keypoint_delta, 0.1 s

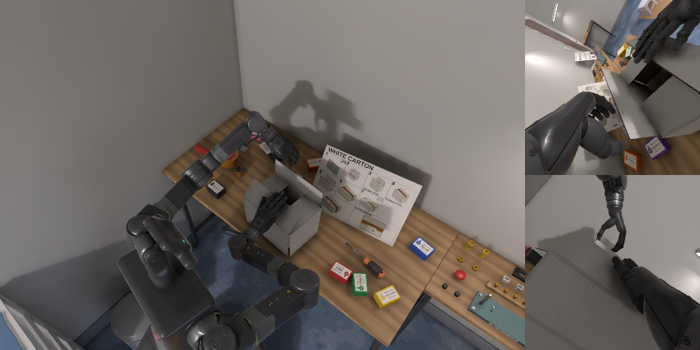R -7 1298 826, 46 69 57, 43 -73 54, 29, tips 56 104 74, 27 141 97, 5 154 102, -18 144 98, -40 122 86. L 55 1182 1018, 26 93 26, -71 0 70, 54, tips 15 -13 124, 21 -81 125, 4 -82 125, -13 -83 121, -28 -85 109. Base. Camera 2273, -3 78 62, 100 3 0

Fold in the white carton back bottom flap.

R502503500495504496500499502t500500500i500502498m500500498r500501499l500500501 L485515486498501503504501497t500500500i500500500m500500500r500500500l500500500 B500500500
